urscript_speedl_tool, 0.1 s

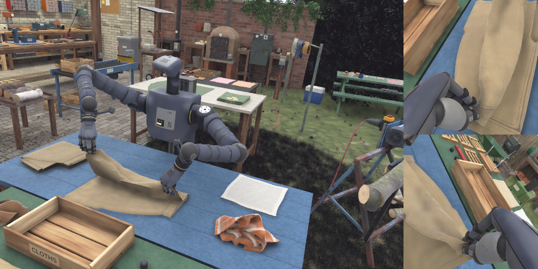R -452 633 1242, 0 100 1, 24 1 -97, 0, tips 14 38 125, 22 51 126, 5 54 127, -11 42 119, -27 49 110. L -73 728 1126, 16 92 36, 87 -30 39, 0, tips 15 -37 125, 22 -50 126, 1 -51 125, -13 -47 121, -27 -49 110. Base. Camera 1621, 3 38 93, 100 -9 0

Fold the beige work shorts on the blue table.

speedl(in_tool([-0.022, 0.035, 0.036, 0.00, 0.01, 0.07]), a=5) # right
rq_move(255) # right
set_thumb([0.000, 0.000, 0.000]) # right
set_index([0.000, 0.000, 0.000]) # right
set_middle([0.000, 0.000, 0.000]) # right
set_ring([0.000, 0.000, 0.000]) # right
set_little([0.000, 0.000, 0.000]) # right
speedl(in_tool([-0.011, -0.017, 0.002, -0.36, 0.37, -0.01]), a=5) # left
rq_move(255) # left
set_thumb([0.000, 0.000, 0.000]) # left
set_index([0.000, 0.000, 0.000]) # left
set_middle([0.000, 0.000, 0.000]) # left
set_ring([0.000, 0.000, 0.000]) # left
set_little([0.000, 0.000, 0.000]) # left
set_base([0.000, 0.000, 0.00])
